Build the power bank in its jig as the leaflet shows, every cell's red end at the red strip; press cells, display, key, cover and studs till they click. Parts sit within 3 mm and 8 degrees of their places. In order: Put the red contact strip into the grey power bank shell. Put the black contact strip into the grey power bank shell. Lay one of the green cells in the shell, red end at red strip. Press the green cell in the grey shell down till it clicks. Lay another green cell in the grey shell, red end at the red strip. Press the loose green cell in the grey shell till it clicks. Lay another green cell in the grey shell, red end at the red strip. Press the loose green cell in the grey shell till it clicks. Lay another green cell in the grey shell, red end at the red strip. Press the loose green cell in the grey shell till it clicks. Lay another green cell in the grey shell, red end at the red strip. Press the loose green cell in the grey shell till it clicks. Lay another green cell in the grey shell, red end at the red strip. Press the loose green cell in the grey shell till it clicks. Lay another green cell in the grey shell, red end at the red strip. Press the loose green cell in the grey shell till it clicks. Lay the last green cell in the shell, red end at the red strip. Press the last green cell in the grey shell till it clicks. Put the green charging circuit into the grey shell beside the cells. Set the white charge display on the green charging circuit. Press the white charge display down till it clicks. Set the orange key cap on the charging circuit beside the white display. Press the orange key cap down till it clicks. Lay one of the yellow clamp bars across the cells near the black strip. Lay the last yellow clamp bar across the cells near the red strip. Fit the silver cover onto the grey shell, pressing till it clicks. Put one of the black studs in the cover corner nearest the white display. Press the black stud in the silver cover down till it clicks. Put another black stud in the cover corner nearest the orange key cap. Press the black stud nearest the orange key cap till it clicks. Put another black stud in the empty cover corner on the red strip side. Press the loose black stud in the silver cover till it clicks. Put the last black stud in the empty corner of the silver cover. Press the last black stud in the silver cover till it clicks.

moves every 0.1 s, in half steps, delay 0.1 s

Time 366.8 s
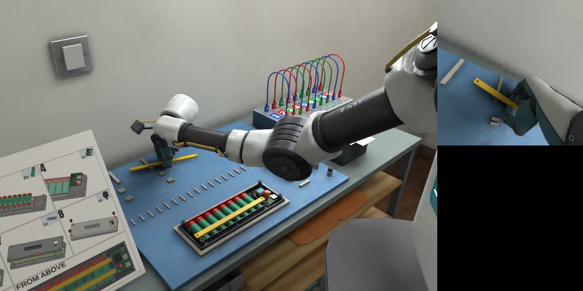C531 R457649467497600492456506590001t518535606i519558608m507544571r490540563l479539557e530593396

Rm500500497r500500497
Rm500500497r500500497l500500498
Rm500500497r500500497l500500498
hold
R501494498t500504498m500500497r500501498l500501498
